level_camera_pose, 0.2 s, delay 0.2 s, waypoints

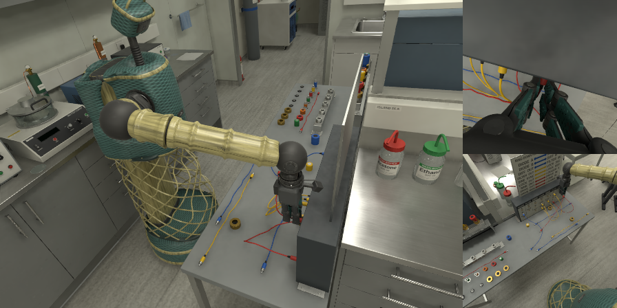R 104 704 591, 3 100 0, -42 1 -91, 11. Camera 875, -7 60 80, 99 12 0
R526676398503600500458501409011

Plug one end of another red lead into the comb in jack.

R526676398504600499458501409023
